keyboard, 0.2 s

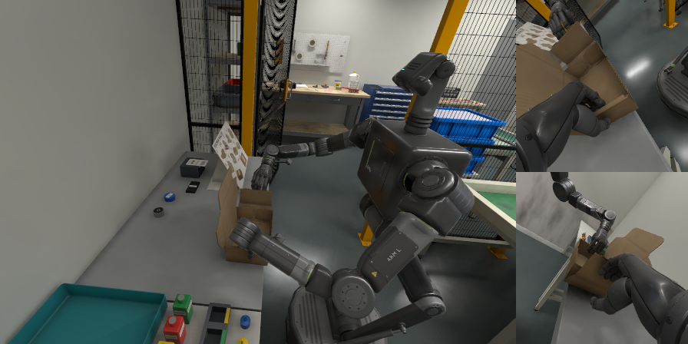R 56 618 890, -14 87 -48, -24 -50 -84, 48, tips 15 15 124, 21 78 125, 4 78 125, -12 79 122, -28 81 109. L 9 673 585, 0 100 0, -7 0 -100, 10, tips 15 -30 124, 21 -56 125, 4 -54 125, -12 -54 122, -28 -55 109. Base. Camera 1523, 3 49 87, 100 -5 0

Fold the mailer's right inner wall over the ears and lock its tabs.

R> a2 r10 s27 i8 l2 L> f1 x4 index 0 3 0 ring 0 -1 0
